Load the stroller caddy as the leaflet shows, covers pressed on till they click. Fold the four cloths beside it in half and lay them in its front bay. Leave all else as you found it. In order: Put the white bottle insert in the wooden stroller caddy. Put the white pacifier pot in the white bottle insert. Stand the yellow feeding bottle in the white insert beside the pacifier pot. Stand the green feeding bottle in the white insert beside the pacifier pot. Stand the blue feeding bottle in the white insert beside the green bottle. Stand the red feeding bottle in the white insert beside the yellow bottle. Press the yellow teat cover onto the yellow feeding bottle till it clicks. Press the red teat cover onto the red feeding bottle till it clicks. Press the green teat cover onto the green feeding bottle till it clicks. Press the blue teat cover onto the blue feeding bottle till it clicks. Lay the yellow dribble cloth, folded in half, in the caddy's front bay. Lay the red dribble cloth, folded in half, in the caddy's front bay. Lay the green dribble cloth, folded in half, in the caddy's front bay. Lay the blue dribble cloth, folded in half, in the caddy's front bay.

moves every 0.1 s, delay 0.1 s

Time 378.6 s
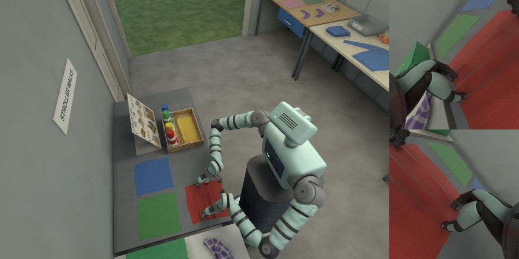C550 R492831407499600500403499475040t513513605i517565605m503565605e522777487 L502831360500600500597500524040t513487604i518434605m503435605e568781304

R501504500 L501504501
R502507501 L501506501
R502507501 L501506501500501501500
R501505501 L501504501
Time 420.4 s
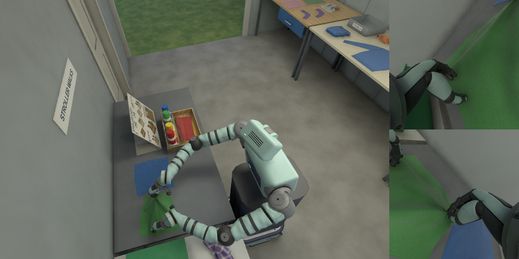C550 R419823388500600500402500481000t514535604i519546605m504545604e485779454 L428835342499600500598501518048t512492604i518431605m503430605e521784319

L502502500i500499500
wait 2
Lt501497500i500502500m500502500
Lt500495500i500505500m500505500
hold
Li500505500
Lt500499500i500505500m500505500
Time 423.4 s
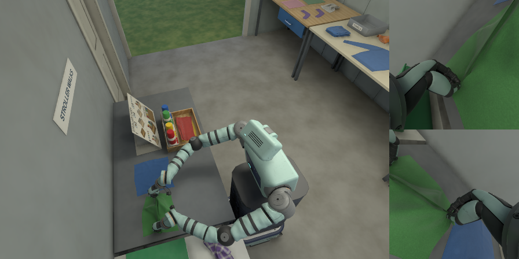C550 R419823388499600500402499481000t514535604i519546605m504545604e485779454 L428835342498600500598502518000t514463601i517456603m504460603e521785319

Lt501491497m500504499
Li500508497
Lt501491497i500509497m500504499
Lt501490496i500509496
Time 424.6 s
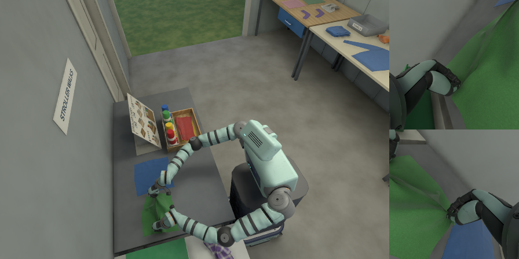C550 R419823388500600500402500481000t514535604i519546605m504545604e485779454 L428833342498600500598502518000t513462601i516456604m504463603e521784318

hold
hold
Lm499502498
L502498501t501494497i501507497m499498500
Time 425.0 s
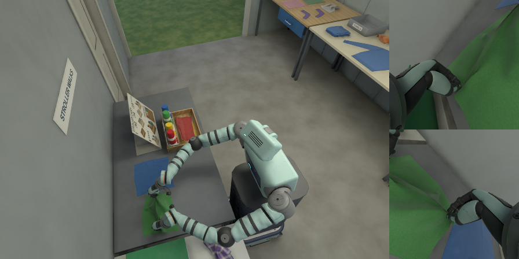C550 R419823388500600500402500481000t514535604i519546605m504545604e485779454 L428832342498600500598502518000t514462602i515456604m505463603e521783318

Lt499510501i502493501m499484503
L502498500500500499500t499525503i502478502m499474504
Lt499528503i502478502m499473502
L501498501i501481500m500482499
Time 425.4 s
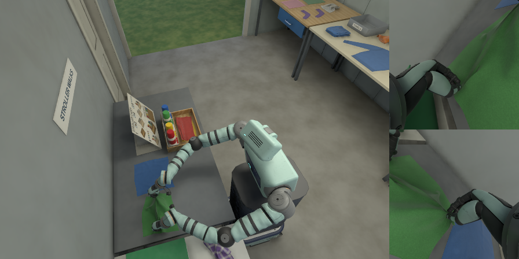C550 R419823388500600500402500481000t514535604i519546605m504545604e485779454 L428831342499600500598501518019t513476604i517444606m503445607e521783318

Lt500510500i500492499
L502497501
Lt500501500
Lm500499500
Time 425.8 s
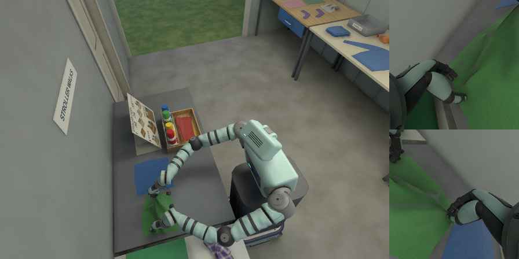C550 R419823388500600500402500481000t514535604i519546605m504545604e485779454 L428831342499600500598501518045t512490604i518431606m503433605e521783318

Lt501499500i500501500
hold
L502499501
L502502501t500499500
L502505500500500499500
L502506500
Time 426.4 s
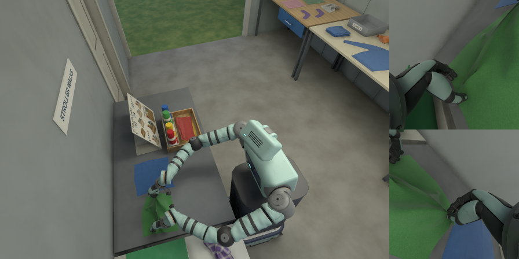C550 R419823388500600500402500481000t514535604i519546605m504545604e485779454 L428832342499600500598501518045t513490604i518432606m503432605e521783318

L502505501
L502502501
hold
hold
hold
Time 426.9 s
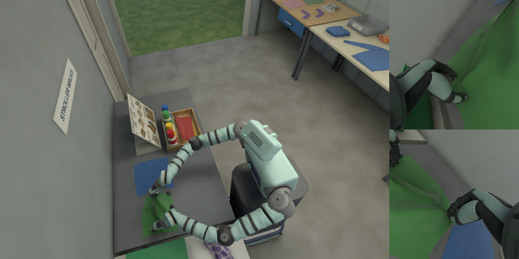C550 R419823388500600500402500481000t514535604i519546605m504545604e485779454 L428834342500600500598500518045t513489604i517432606m503432605e521784319

L501500501
L501501500
L502501500
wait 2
Li501500499m501500501
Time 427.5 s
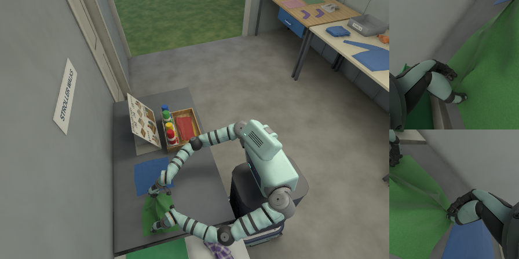C550 R419823388500600500402500481000t514535604i519546605m504545604e485780454 L428835342500600500598501518044t513489604i518432605m504432605e521785319

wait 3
L502501501t500494500i500506500m500505500
Lt500489500i499511501m500511500
Lt500488500i499511501m500512500
Lt500498500i500502500m500501500
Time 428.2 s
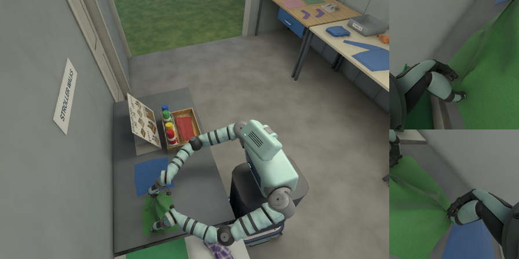C550 R419823388500600500402500481000t514535604i519546605m504545604e485780454 L428834342499600500598501518034t513483604i518439605m503434605e521784319

Lt500493499i500504499m500505499
Lt501485496i500509497m500509498
Lt502481494i499512497m500511498
L502500500
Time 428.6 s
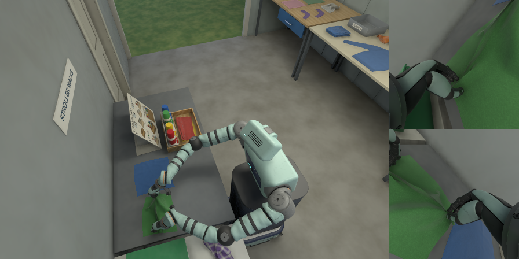C550 R419823388500600500402500481000t514535604i519546605m504545604e485780454 L428835343500600500598501518011t514468602i517449603m503439604e521785319

Lt501491497i500506499m500508499
L502500501i500505499m500506499
Lt500495499m500505500
Lt500493498i500507498m501506499
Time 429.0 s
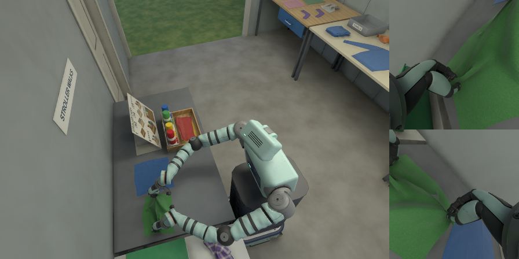C550 R419823388499600500402500481000t514535604i519546605m504545604e485779454 L428835343500600500598500518002t514464600i517452603m503446603e521785319

L502500500t500495499i500505499m500504500
L502501500t500498500i500504499
Lt499501501i500503500m500500501
Lt499503501i500501500
Lt499504502m500499501
Lt499504502i500500501
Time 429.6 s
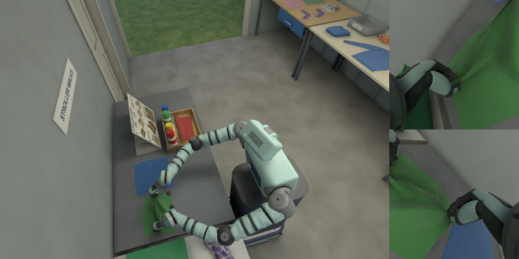C550 R419823388500600500402500481000t514535604i519546605m504545604e485780454 L428835343500600500598500518003t513467603i517452604m503449604e521785320

Li500499501
Lt500503501
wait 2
L502499500t500497499i500502499m500501500
L502500500t501491497i500506498m500503499
Lt502484493i500511496m500505498
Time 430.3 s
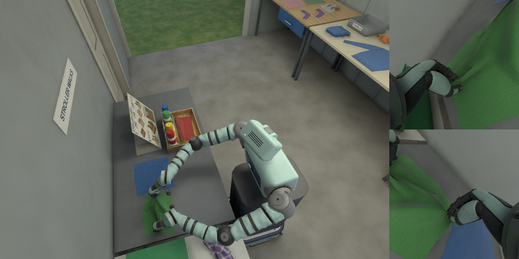C550 R419823388500600500402500481000t514535604i519546605m504545604e485780454 L428835343500600500598500518002t513466603i517453604m503450604e521785319

Lt502486494
Lm500504499
Lt501487494
Li499510496
Lt501486494
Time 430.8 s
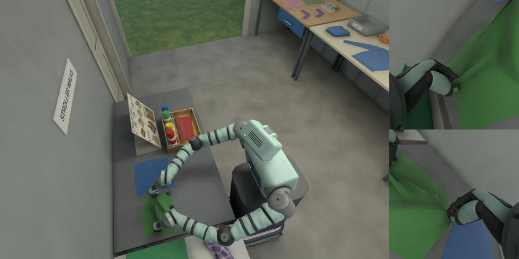C550 R419823388500600500402500481000t514535604i519546605m504545604e485780454 L428835342500600500598500518000t513464602i519453604m503453603e521785319

hold
Li498511496m501502499
hold
Lm500503499
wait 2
R501497500 L502495499500499500500t502485494
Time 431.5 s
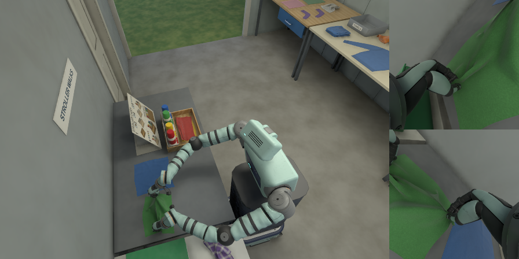C550 R419823388500600500402500481000t514535604i519546605m504545604e485780454 L428835343500600500598500518000t513465602i517454604m503454603e521785319

R501495500 L503489499
R501494501 L503485500i500512495
R502494501 L503484500m501503499
R502492501 L503482500500499500500
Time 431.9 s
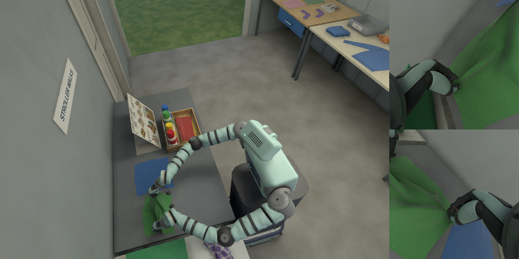C550 R419821388500600500402500481000t514535604i519546605m504545604e485779454 L429831342500600500598500519000t513464603i517453605m503454603e521783317

R502489501500499500500 L503479500
R503487501 L503478500500499500500
R503487501500499500500 L503478500t502485493
R502488501 L504478499
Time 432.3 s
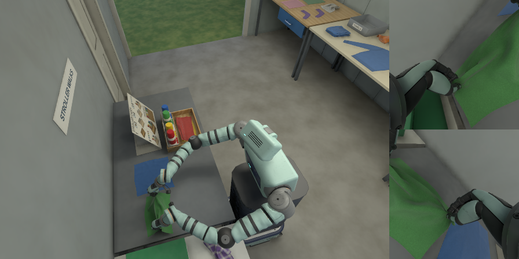C550 R419817388499600500402499480000t514535604i519546605m504545604e484777455 L429822342500600500598500520000t513464603i518454605m504454604e521780315

R503487502 L504478500500499500500
R506483502500499500500 L506477501
R508480503 L509476502500499500500
R509478503500499500500 L511476503
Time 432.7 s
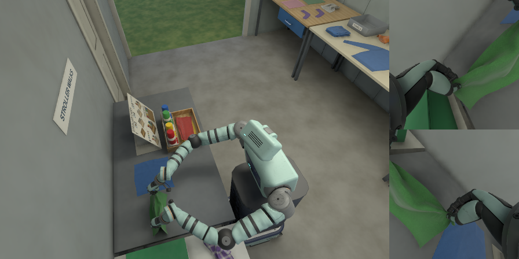C550 R420811389500600500402500479000t514535604i519546605m504545604e484775457 L431813342499600500598501522000t513464603i518454605m504454604e521776313

R509477502500499500500 L511476503500499500500
R509477503500499500500 L510476502
R510478503500498500500 L510477502500499499500
R509478503 L510477502500498499500e499487497
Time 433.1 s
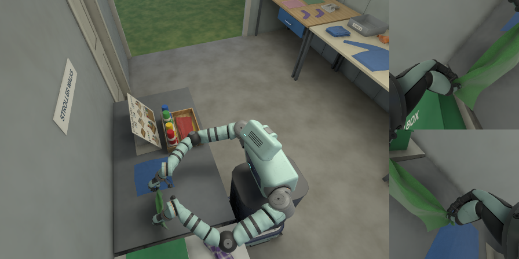C550 R424802390499600500403499477000t514535604i519546605m504545604e483771460 L436803343499600500597501523000t513464603i518454605m504454604e522773310

R508479503 L510477503
R506487502 L507486502
R503495501 L503495501
hold
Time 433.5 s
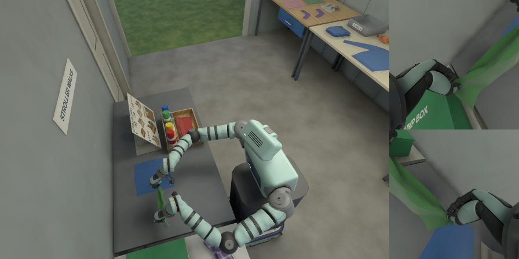C550 R427795390499600500403499476000t514535604i519546605m504545604e483769461 L439796344500600500597500524000t513464603i518454605m504454604e522769308

hold
L501498500
hold
hold
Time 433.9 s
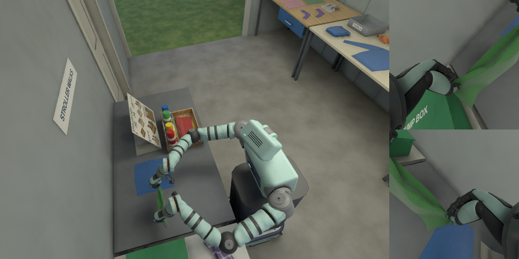C550 R427795390499600500403499476000t514535604i519546605m504545604e483769461 L438796344500600500597500524000t513464603i518454605m504454604e522769308

hold
hold
hold
hold
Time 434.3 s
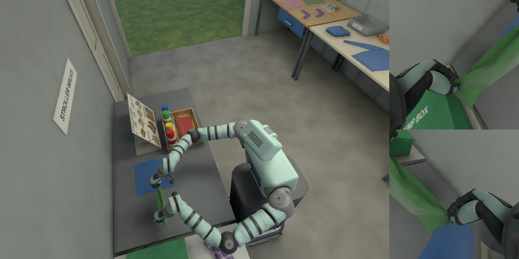C550 R427795390499600500403499476000t514535604i519546605m504545604e483769461 L438796344500600500597500524000t513464603i518454605m504454604e522769308

hold
hold
hold
hold
hold
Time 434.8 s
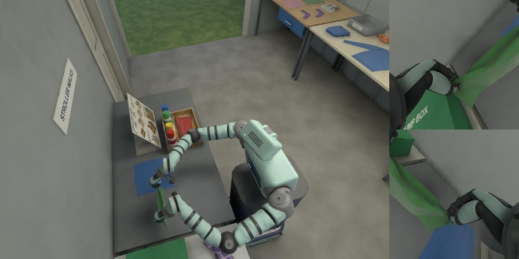C550 R427795390499600500403499476000t514535604i519546605m504545604e483769461 L438796344500600500597500524000t513464603i518454605m504454604e522769308

hold
hold
R513494504500499500500 L513494504
R525490507 L525489507
R529488508 L529487508
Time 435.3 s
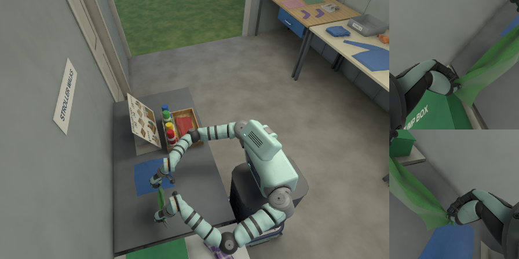C550 R430794391499600500403499475000t514535604i519546605m504545604e483769465 L442795345500600500597500524000t513464603i518454605m504454604e524769305

R529488508 L529487507500500500500
R528489508 L528488507500500500500
R528489507 L527488507
R528489507 L528488507
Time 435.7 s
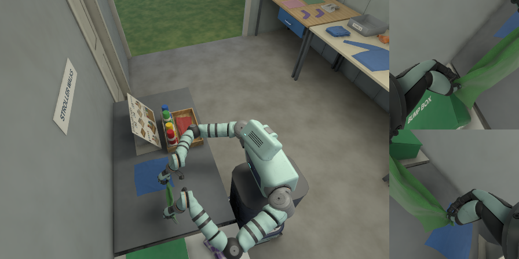C550 R442790394499600500403499475000t514535604i519546605m504545604e483766471 L454790347499600500597502524000t513464603i518454605m504454604e527767300

R528489508 L528488508
R527490508 L527490508
R526493507 L526493507
R526495507 L526494507
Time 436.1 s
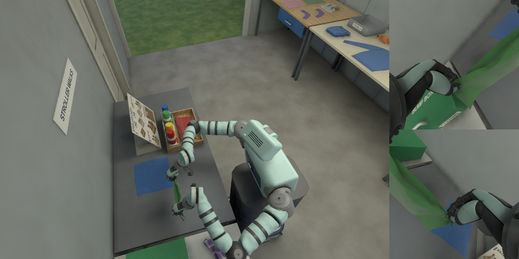C550 R454786397499600500403499475000t514535604i519546605m504545604e484762476 L466786350499600500597502524000t513464603i518454605m504454604e530763296

R525495507 L526494506
R525494507 L525494506
R526494508 L525494507
R526494507 L526495507
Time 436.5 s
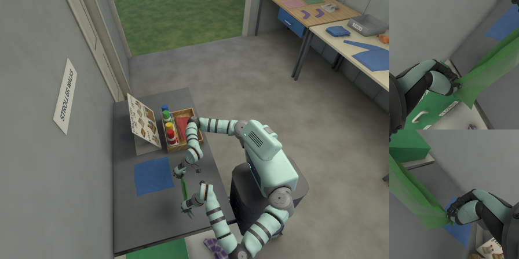C550 R464785400499600500403499475000t514535604i519546605m504545604e485759479 L475784352499600500597501524000t513464603i518454605m504454604e532759293

R523495507 L524495507
R515496504 L515496504
hold
hold
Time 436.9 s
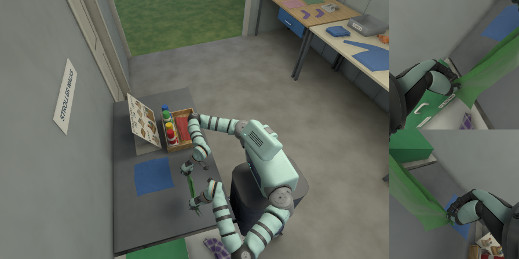C550 R473783402499600500403499475000t513535604i519546605m504545604e485753481 L485783355499600500597501524000t513464603i518454605m504454604e534754292

hold
hold
hold
hold
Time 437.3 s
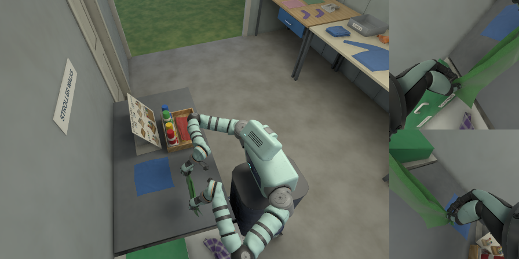C550 R473783402499600500403499475000t513535604i519546605m504545604e485753481 L485783355499600500597501524000t513464603i518454605m504454604e534754292

R502498500
R502498500
hold
hold
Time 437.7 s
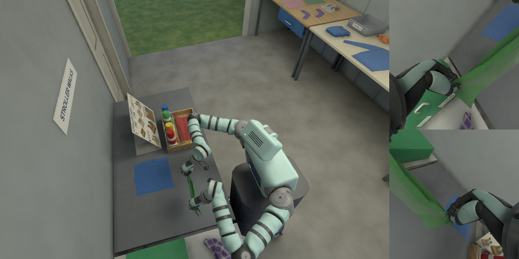C550 R473783402499600500403499475000t513535604i519546605m504545604e485753481 L485783355499600500597501524000t513464603i518454605m504454604e534754292

hold
hold
hold
hold
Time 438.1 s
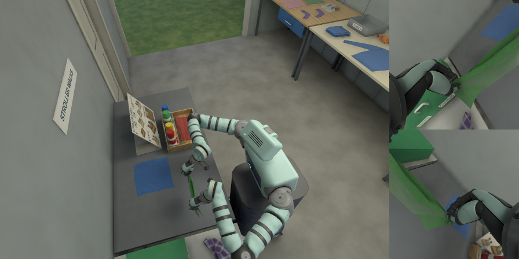C550 R473783402499600500403499475000t513535604i519546605m504545604e485753481 L485783355499600500597501524000t513464603i518454605m504454604e534754292

hold
hold
B500498500
B498492500
B497485500
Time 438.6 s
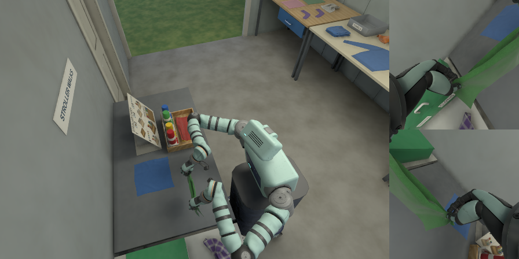C550 R473783402499600500403499475000t513535604i519546605m504545604e485753481 L485783355499600500597501524000t513464603i518454605m504454604e534754292

B496479499
B494472499
B493465499
B492459499
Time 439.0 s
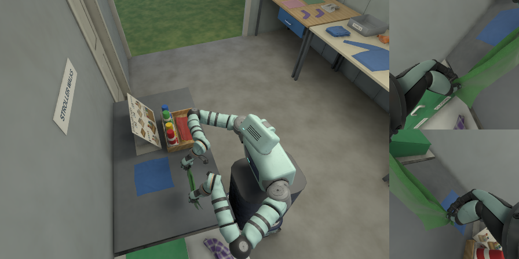C550 R472783414499600500403499476000t513535604i519546605m504545604e485753491 L484783366499600500597501524000t513464603i518454605m504454604e533754302

B491454499
B490449499
B489445498
B488441498
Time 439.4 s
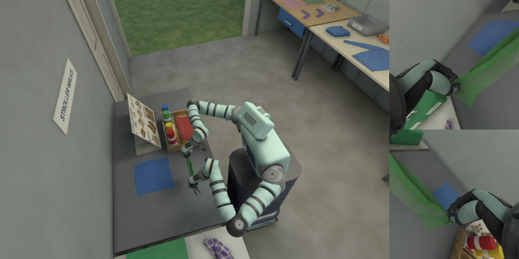C550 R471783439499600500403499476000t513535604i519546605m504545604e484753518 L482783392499600500597501524000t513464603i518454605m504454604e531754329

B487437498
B487434499
B487433499
B486432498
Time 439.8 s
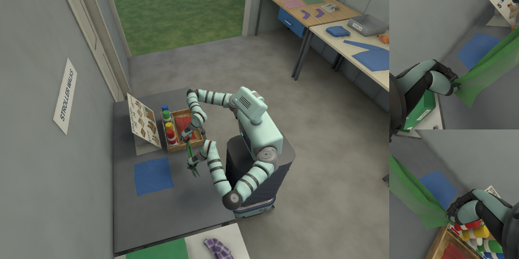C550 R469783470499600500403499476000t513535604i519546605m504545604e483753548 L481783422499600500597501523000t513464603i518454605m504454604e529754359

B486431498
B486431498
B486433498
B487434498
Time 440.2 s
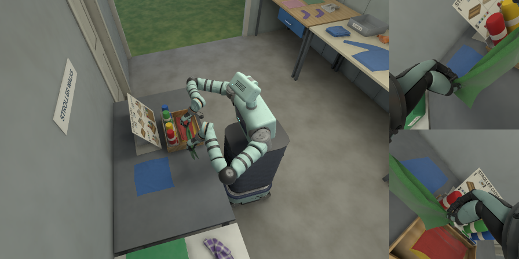C550 R468783502499600500403499477000t513535604i519546605m504545604e482753580 L479783454499600500597501523000t513464603i518454605m504454604e527754390

B488436498
B488439499
B488443499
B489447498
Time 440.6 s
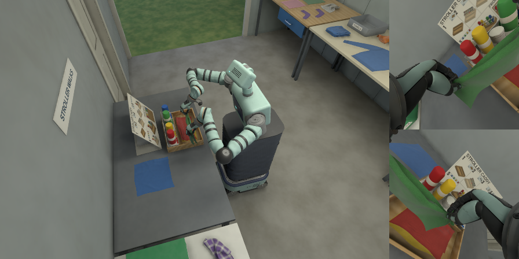C550 R467783531500600500403500477000t513535604i519546605m504545604e481753609 L478783483500600500598501522000t513464603i518454605m504454604e525754419

B491452498
B492458499
B492464499
B494469499
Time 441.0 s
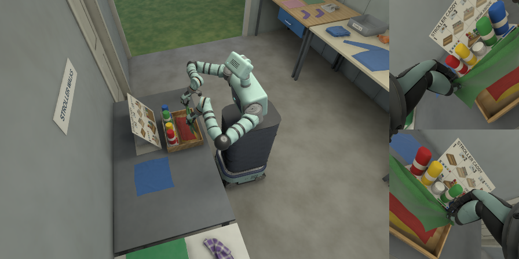C550 R467783550499600500402499478000t513535604i519546605m504545604e481753629 L477783502499600500598501522000t513464603i518454605m504454604e524754439

B496475500
B497482500
B498490500
hold
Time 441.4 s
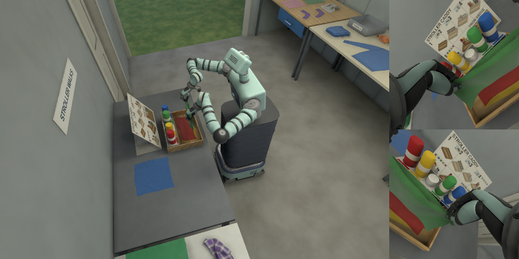C550 R466783560500600500402499478000t513535604i519546605m504545604e481754637 L476783512500600499598501522000t513464603i518454605m504454604e523754447

hold
hold
hold
hold
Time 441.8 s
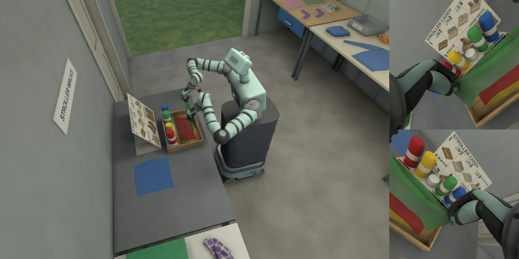C550 R466783559499600500402499478000t513535604i519546605m504545604e481754638 L477783511499600500598501522000t513464603i518454605m504454604e523754448

hold
hold
hold
hold
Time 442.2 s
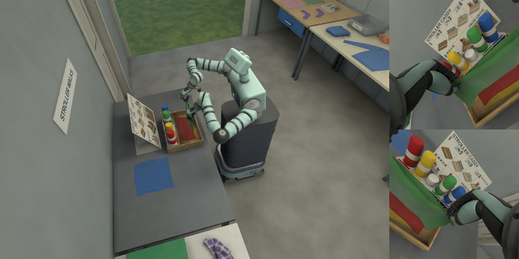C550 R466783559499600500402499478000t513535604i519546605m504545604e481754638 L477783511499600500598501522000t513464603i518454605m504454604e523754448

hold
hold
hold
R502506501500499500500 L504506501500499500500
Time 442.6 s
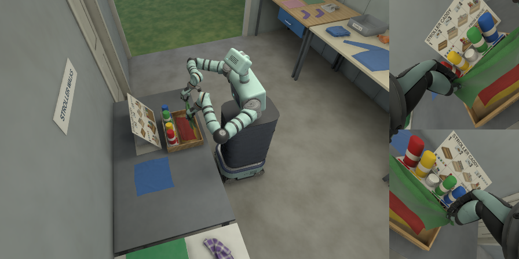C550 R466783559499600500402499478000t513535604i519546605m504545604e481754638 L477783511499600500598501522000t513464603i518454605m504454604e523754448

R504512500 L507513501
R504514500500499500500 L507515501500498500500
R504514500 L507515501
R504513501500499500500 L506513501500499499500
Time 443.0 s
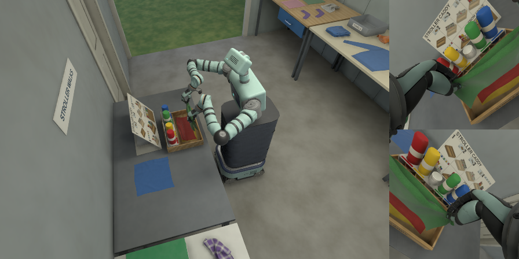C550 R468789558500600500403500476000t513535604i519546605m504545604e481758638 L479790511499600500597501524000t513464603i518454605m504454604e524757447

R504511502 L505512502
R503511502 L504512502
R503511502 L503512502
R504511502 L503511503
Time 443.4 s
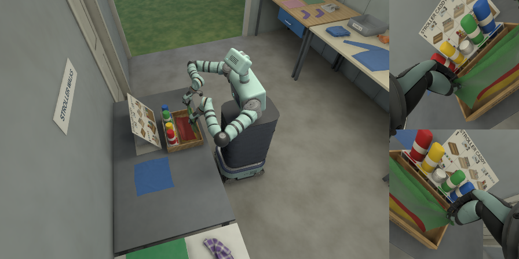C550 R469794558500600500403500476000t513535604i519546605m504545604e481761638 L481795511500600500597500524000t513464603i518454605m504454604e525760446

R503511502 L504511503
R501510501 L502511501e504515498
R499509501 L499510500
R497508501e500513497 L497510500
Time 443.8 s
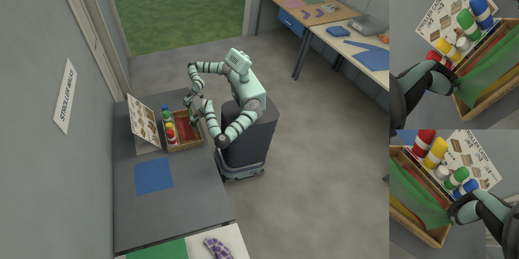C550 R469799559500600500403500476000t513535604i519546605m504545604e481764639 L481800511500600500597500524000t513464603i518454605m504454604e525764446

R497507500e500512497 L497509501
R499505501 L499505501
L501500501500500501500
hold
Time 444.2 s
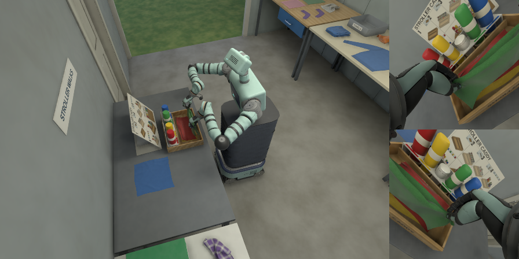C550 R468802558500600500403500476000t513535604i519546605m504545604e482768639 L480804511500600500597500524000t513464603i518454605m504454604e526768446

hold
hold
hold
R500499502 L500499502
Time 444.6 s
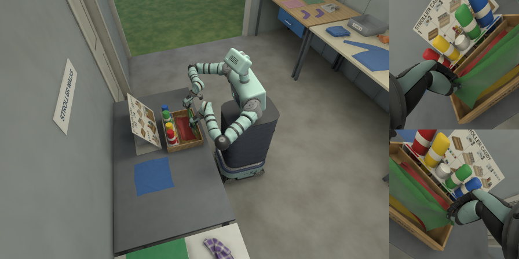C550 R468802558500600500403500476000t513535604i519546605m504545604e482768639 L480804511500600500597500524000t513464603i518454605m504454604e526769446

R499500502 L500499503
R499500502 L500499503
hold
hold
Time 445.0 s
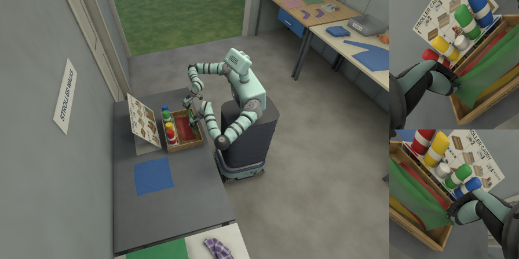C550 R468802559500600500403500476000t513535604i519546605m504545604e482769639 L480804511500600500597500524000t513464603i518454605m504454604e525769447

hold
R496505500 L496505499
R491511499 L491512498
R490514498499500499500 L489514498
